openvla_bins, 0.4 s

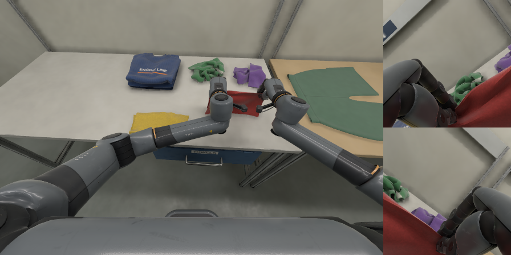R 317 -160 659, 3 1 100, 4 -100 1, 1, tips 17 34 123, 24 50 125, 6 54 127, -13 47 121. L 122 -168 665, 2 2 100, -4 100 -1, 0, tips 16 -37 123, 24 -50 125, 6 -53 127, -13 -48 121. Base. Head 0 55. Camera 1402, 0 -57 -82

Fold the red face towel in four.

130 108 132 167 131 129 0 128 128 128 128 128 128 128 128 128 128 128 128 129 107 132 166 131 128 0 128 128 128 128 128 128 128 128 128 128 128 128 128 128 128 128 128
